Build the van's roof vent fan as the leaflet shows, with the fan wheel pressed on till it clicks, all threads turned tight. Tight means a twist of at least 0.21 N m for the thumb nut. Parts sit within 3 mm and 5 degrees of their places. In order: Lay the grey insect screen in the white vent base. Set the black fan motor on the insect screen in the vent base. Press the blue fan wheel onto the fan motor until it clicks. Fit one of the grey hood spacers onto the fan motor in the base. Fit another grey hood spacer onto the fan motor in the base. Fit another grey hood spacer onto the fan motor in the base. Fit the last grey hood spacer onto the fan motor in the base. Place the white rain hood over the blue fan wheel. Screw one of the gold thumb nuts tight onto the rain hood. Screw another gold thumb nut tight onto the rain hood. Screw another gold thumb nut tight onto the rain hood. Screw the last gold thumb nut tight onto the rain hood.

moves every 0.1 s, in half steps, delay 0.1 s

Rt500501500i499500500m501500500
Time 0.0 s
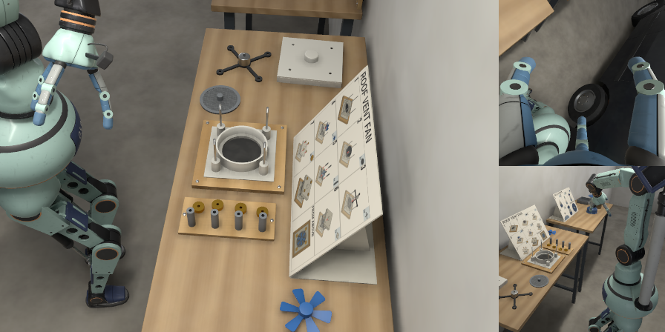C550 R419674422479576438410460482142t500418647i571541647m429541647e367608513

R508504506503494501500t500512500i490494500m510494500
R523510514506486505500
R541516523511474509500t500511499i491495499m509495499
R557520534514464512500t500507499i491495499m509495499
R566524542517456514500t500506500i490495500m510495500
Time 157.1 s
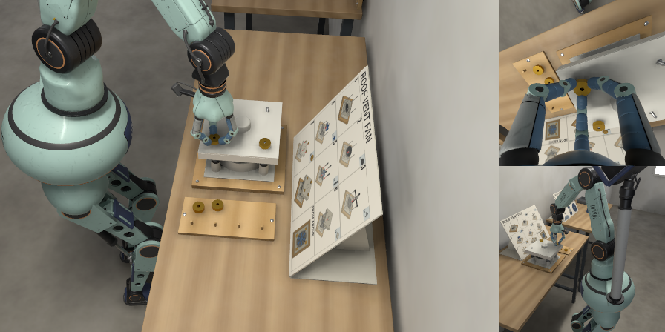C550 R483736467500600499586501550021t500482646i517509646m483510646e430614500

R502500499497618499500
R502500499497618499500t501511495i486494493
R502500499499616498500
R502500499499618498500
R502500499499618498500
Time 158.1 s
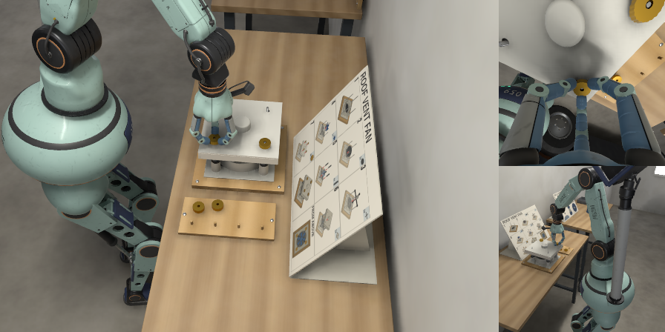C550 R483736467500600499487499401021t500482646i516509646m483509646e430614500

R502500499497620499500
R502500499499618498500
R501500497499618498500
R499500498497618499500t501510496i488492494m512493494
R500500500497616499500
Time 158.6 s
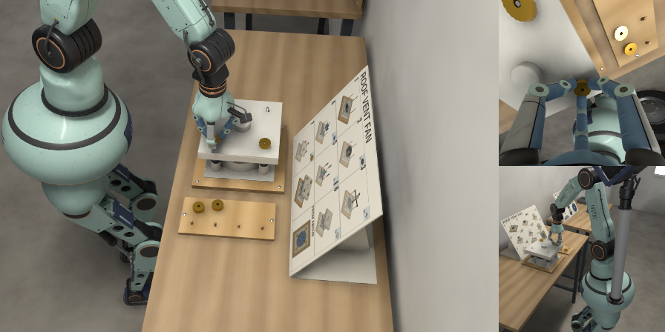C550 R483736467500600499405500469021t500482646i516510646m482510646e430614500

R500500500497610499500
R499500498500568500500
R500500500500524500500
hold
hold
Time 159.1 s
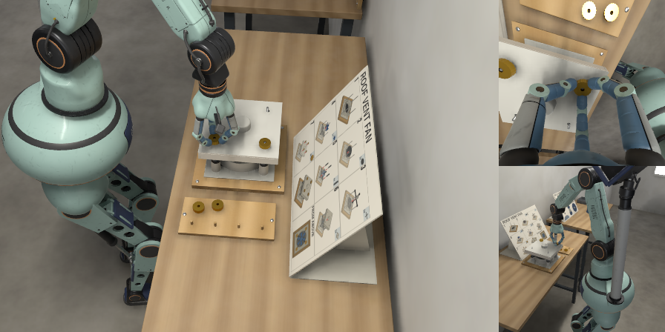C550 R483736467500600499405500532021t500483646i517509646m483510646e430614500

Rt501507497i490494495m508494496
Rt500503499i496498499m503498499
Rt500499500i501501500m499501500
R500500500500490500500t500497500i503502500m497502500
R500502500500450500500t500496500i503502500m496502500
R500502500501408502500
R500500500501388502500t500497500m499500500
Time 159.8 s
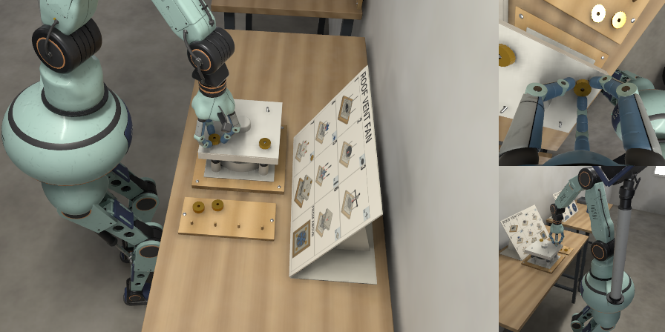C550 R483736467500600499400500506029t500479647i520511646m480512646e430614500

R500500500503382501500t500498500
R499500498503384501500t500498500
R499500498500382500500
R500500500500380500500
R500500500501382502500
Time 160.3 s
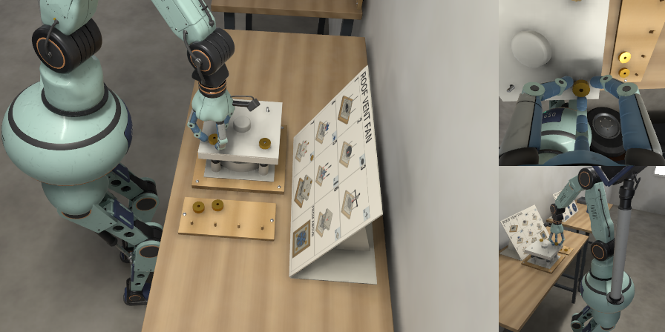C550 R483736467500600499451499413032t500476647i520512647m479512646e430614500

R500500500501384502500
R500500500503382501500m499500500
R500500500503382501500i501501500
R500500500500382500500
R500500500500382500500
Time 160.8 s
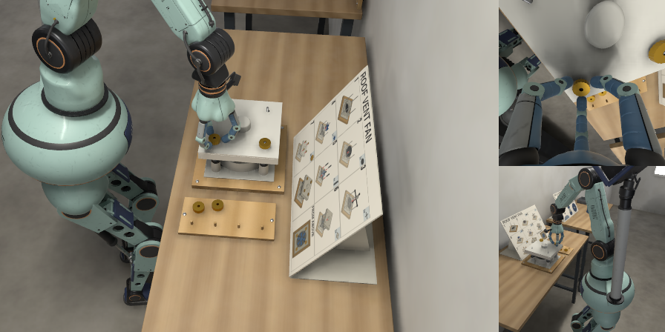C550 R483736467500600499557499418032t500476647i521512647m479512646e430614500

R500500500501382502500
R500502500501382502500
R500502500502382499500
R500500500502382499500
R499500498500382500500
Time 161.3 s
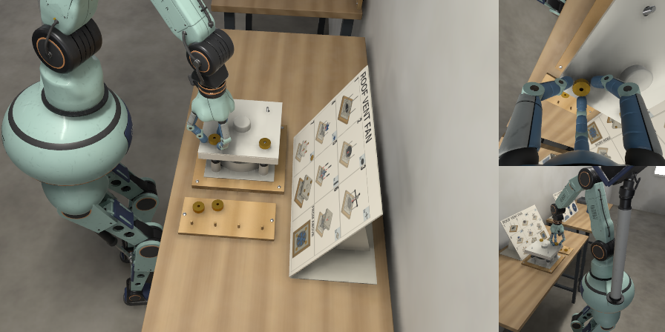C550 R483736467501600500599499516033t500476647i521513647m478512646e430614500

R500500500500382500500
R500500500501382502500
R500500500500382500500
R500500500500382500500
R498500501500380500500
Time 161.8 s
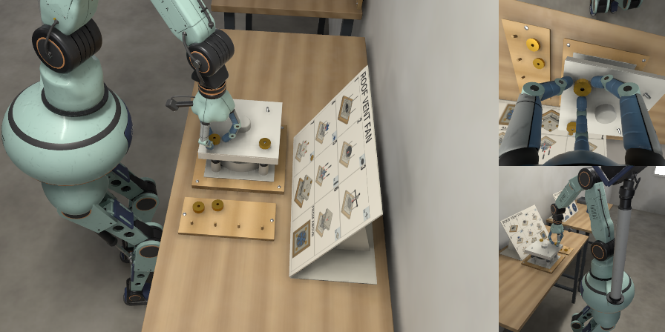C550 R483736467501600500529500596033t500476647i521513647m478512646e430614500

R500500500500382500500
R500500500500382500500
R500500500500390500500
R500500500500432500500
hold
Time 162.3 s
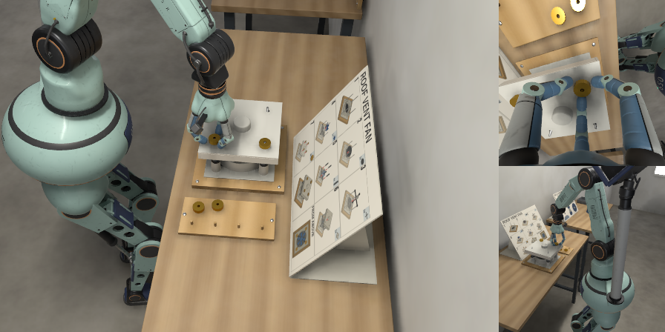C550 R483736467500600500431500573033t500476647i521513647m478512646e430614500

R500500500500496500500
hold
hold
Rt500505500i496497500m504498500
R500500500500502500500
Rt500505500i496497500
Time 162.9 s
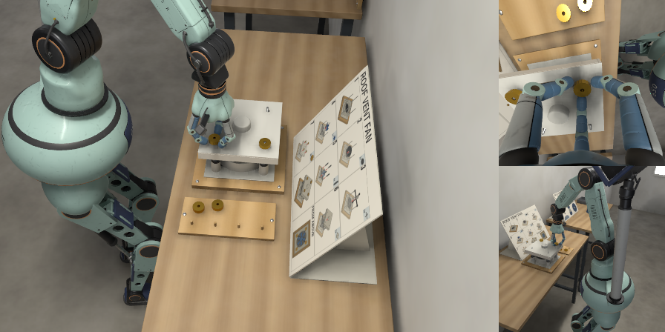C550 R483736467500600500428500569029t500478647i520512647m480511646e430614500

R500500500500510500500t500505500i495498500m504498500
R500500500500550500500t500505500i499500500m504498500
R500500500500592500500t500502499i497499499m502499499
R500500500500614500500t500505497i491496496m507495497
R500502500498618501500t500509495i485493493m511492494
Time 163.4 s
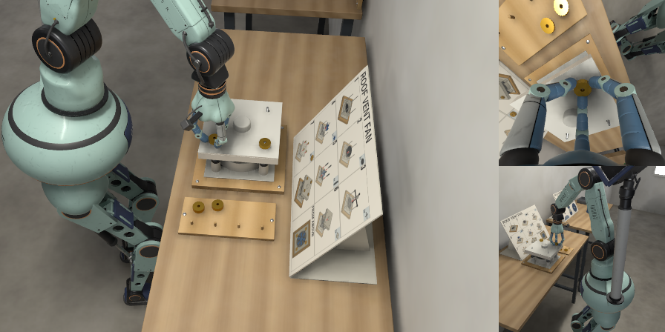C550 R483736467500600500468500595024t500482647i519510647m483511647e430614500

R500500500498618501500t500511495i484492492m513491493
R500500500499618498500
R500500500499616498500m512492493
R502498499500618500500
R502500499500618500500
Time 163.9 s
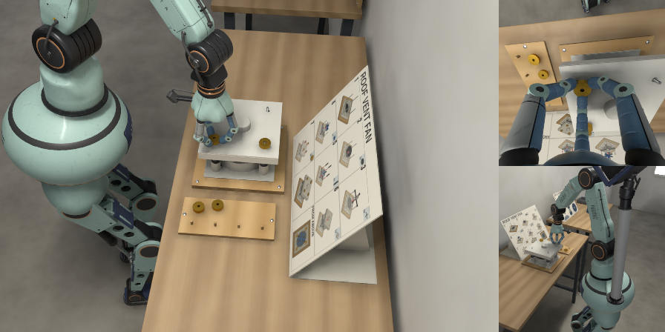C550 R483736467501600500571500570021t500482646i517509647m484510646e430614500

R502500499500618500500
R502498499500618500500
R501500497500618500500
R501500497498618501500i485494493m510491494
R501498497498618501500
